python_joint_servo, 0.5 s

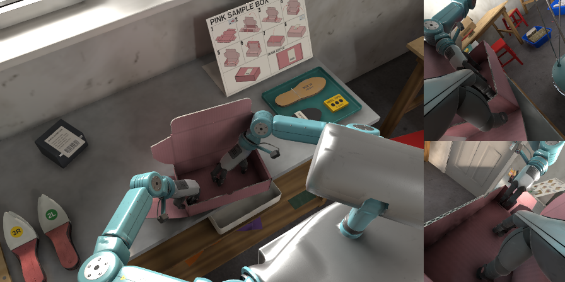R joints 57 23 -64 78 80 -62 -44, 484 -38 797, -6 2 -100, 10 100 1, 78, tips 11 2 125, 20 96 127, 4 95 125. L joints 69 41 -83 88 101 -52 -58, 468 130 810, 0 -3 -100, 2 100 -3, 10, tips 16 -24 123, 21 -48 123, 4 -50 124. Torso joints 294. Base. Camera -29 344 1931, 49 -29 -82, -51 -86 0
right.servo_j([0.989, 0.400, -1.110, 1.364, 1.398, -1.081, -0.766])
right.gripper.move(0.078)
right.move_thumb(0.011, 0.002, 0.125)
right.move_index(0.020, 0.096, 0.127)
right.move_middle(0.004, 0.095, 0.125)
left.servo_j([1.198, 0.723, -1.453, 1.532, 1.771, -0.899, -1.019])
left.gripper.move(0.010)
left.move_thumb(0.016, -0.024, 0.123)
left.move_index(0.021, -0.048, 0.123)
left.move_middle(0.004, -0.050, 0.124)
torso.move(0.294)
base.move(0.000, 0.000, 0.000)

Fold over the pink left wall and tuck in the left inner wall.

right.servo_j([0.968, 0.407, -1.106, 1.354, 1.407, -1.066, -0.788])
right.gripper.move(0.082)
right.move_thumb(0.015, 0.001, 0.125)
right.move_index(0.021, 0.100, 0.126)
right.move_middle(0.004, 0.096, 0.125)
left.servo_j([1.054, 0.764, -1.289, 1.454, 2.034, -0.912, -1.334])
left.gripper.move(0.000)
left.move_thumb(0.018, -0.052, 0.115)
left.move_index(0.020, -0.036, 0.117)
left.move_middle(0.005, -0.043, 0.120)
